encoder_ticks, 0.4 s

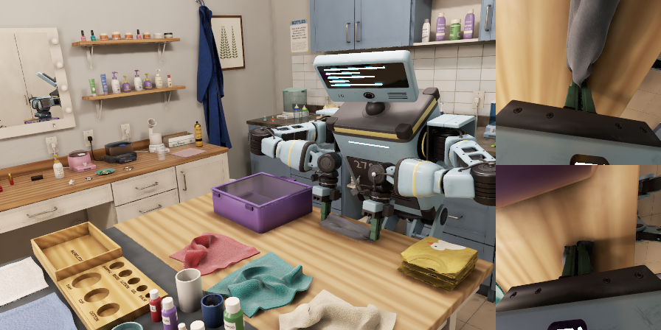R joints 121 22 -101 128 -103 84 19, 364 -50 22, 14 -1 -99, -99 2 -14, 3. L joints 116 46 -97 139 71 -85 3, 369 162 21, 16 -1 -99, -99 1 -16, 4. Torso joints 367. Base. Camera 1397 818 619, -60 -75 -27, -77 64 -7
3428,2293,898,3501,874,3002,2262,3,3367,2573,940,3625,2859,1077,2084,4,367,0,0,2048

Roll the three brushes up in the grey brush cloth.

3406,2297,916,3502,941,2994,2250,0,3357,2574,950,3625,2939,1074,2074,5,367,0,0,2048
